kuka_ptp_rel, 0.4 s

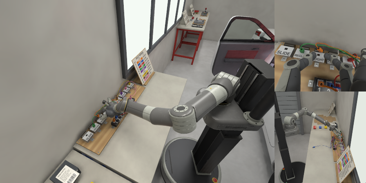R joints -47 87 -65 93 129 28 14, 829 -47 135, 72 -29 -63, -29 -95 10, 23, tips 0 -25 176, 30 124 157, 0 22 178, -30 124 157. Torso joints 906. Base. Camera 528 639 951, 4 -76 -65, -100 -4 -1

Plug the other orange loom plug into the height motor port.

PTP_REL {A1 2.84, A2 -3.06, A3 5.22, A4 -4.36, A5 -6.69, A6 -10.15, A7 6.29}
GRIP(33.4)
SET_thumb({thumb_x 0.0, thumb_y -5.6, thumb_z 0.1})
SET_middle({middle_x 0.0, middle_y 5.3, middle_z -0.1})
